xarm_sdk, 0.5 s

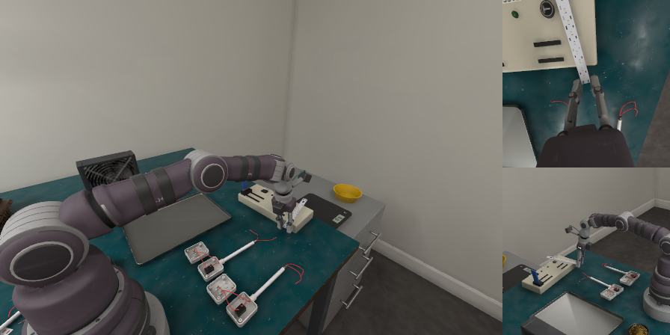R 412 0 41, 22 6 -97, 27 -96 0, 14. Camera 60 -270 419, 59 69 -43, 76 -65 0
arm.set_servo_cartesian([411.7, -0.4, 40.6, -179.9, -12.9, 15.4])
arm.set_gripper_position(133)

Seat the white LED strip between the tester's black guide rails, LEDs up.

arm.set_servo_cartesian([411.8, -0.4, 39.7, -179.9, -12.9, 15.4])
arm.set_gripper_position(107)
